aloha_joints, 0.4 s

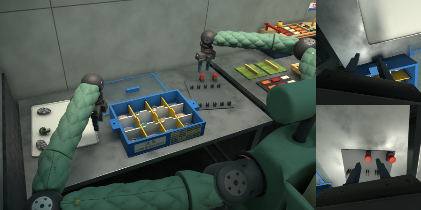R joints 109 36 -108 86 -75 85 -133, 882 -184 92, 0 0 -100, 0 -100 0, 44. L joints 127 84 -113 117 100 -100 93, 590 536 129, 0 -1 -100, 86 -51 0, 51. Torso joints 469. Base. Camera -316 689 929, 71 -34 -61, -41 -91 4
[2.225, 1.460, -1.974, 2.046, 1.752, -1.750, 1.625, 0.46, 1.905, 0.622, -1.877, 1.502, -1.300, 1.479, -2.315, 0.40, 0.469, 0.000, 0.000, 0.000]

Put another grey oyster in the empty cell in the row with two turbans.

[2.153, 1.491, -1.949, 1.861, 1.672, -1.746, 1.121, 0.46, 1.905, 0.622, -1.877, 1.502, -1.300, 1.479, -2.316, 0.40, 0.469, 0.000, 0.000, 0.000]
